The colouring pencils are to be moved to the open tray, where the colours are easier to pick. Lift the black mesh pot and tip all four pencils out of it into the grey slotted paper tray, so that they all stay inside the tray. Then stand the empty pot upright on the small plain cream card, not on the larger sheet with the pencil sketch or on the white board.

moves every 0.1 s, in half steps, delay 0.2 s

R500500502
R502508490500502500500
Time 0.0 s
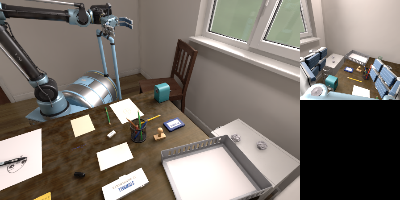C536 R464547486572515433431514429120

R503520468500506502500
R505538442501508506500
R506554422502508512500
R504568413503506519500
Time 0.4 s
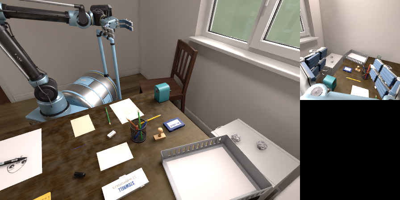C536 R465553478569517430428513432120

R502576411504502523500
R500580413506500523500
R500580413508498524500
R499584417509498522500
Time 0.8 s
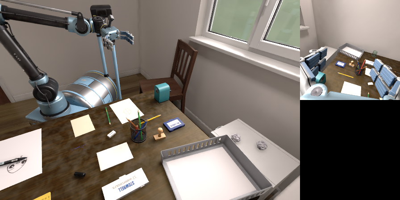C536 R465566461565527429426505433120

R499586419507498517500
R498588421508496515500
R500588421508496513500
R500590423508496511500
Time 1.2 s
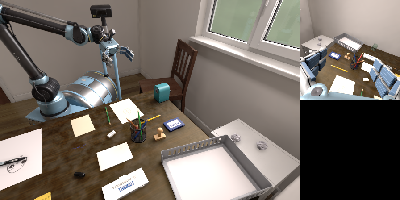C536 R466586442563540433428498431120

R502592425509496509500
R500592427507496507500
R503592430505494505500
R505592430506494503500
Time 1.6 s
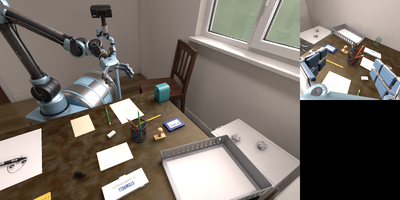C536 R466605426563546437430498429120

R507594430504494501500
R513592433
R516588436502500500500
R520572449
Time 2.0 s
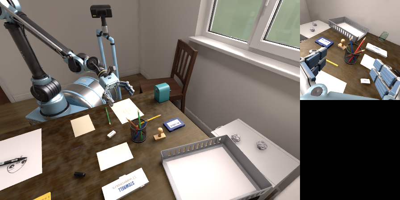C536 R468622413565547440433499426120

R520554463502502500500
R515530480
R509512493
hold
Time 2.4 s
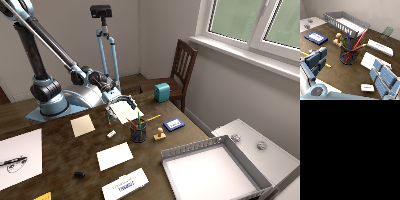C536 R472634404565547440432500426120

hold
hold
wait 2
R503498507
hold
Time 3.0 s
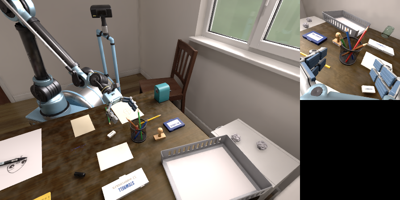C536 R473635404565547440432500426120

hold
hold
R513506492
R526516480
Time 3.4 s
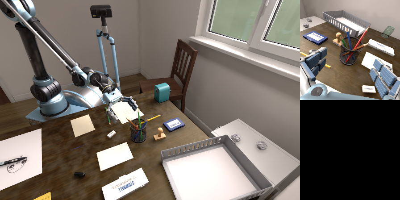C536 R473634404565547440432500426120

R540526466
R542528462
R542528462
R538526468
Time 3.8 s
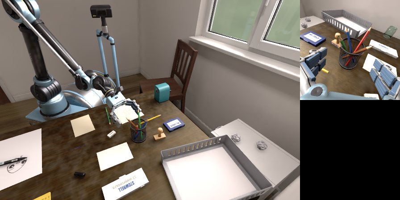C536 R481640397565547440432500426120

R532522475
R526516480
R519512485
R514508488
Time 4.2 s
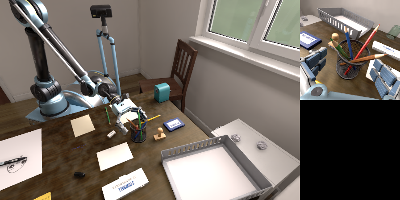C536 R487644392565547440432500426120

R511504496
R504500501
hold
R500500502500500500460
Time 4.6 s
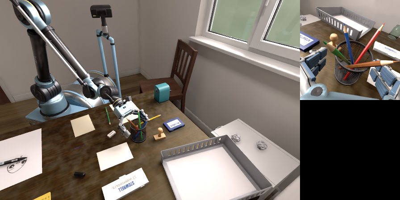C536 R489645390565547440432500426120

R502500502500500500460
R502498502500500500460
R502498502500500500460
R500498502500500500482
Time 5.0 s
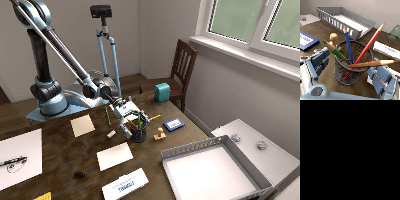C536 R489645390565547440432500426080

hold
hold
hold
R502474502
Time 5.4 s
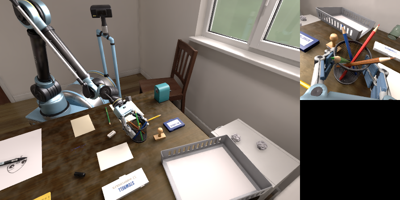C536 R489645390565547440432500426080

R502446502
R501414504
R506396501498502500500
R522390491
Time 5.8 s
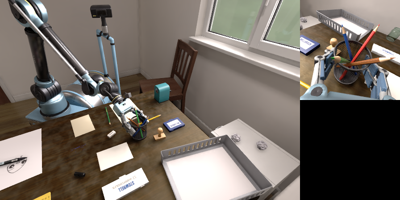C536 R489633390565548441432500427080

R544398479498504498500
R571426463498506498500
R591456452498506498500
R604484444504510490500
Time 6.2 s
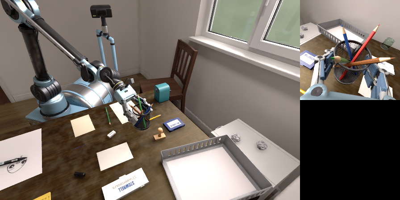C536 R499615384562548438430500429080

R606494442508514485500
R606502442512518478500
R606506442514518474500
R606508442515520472500
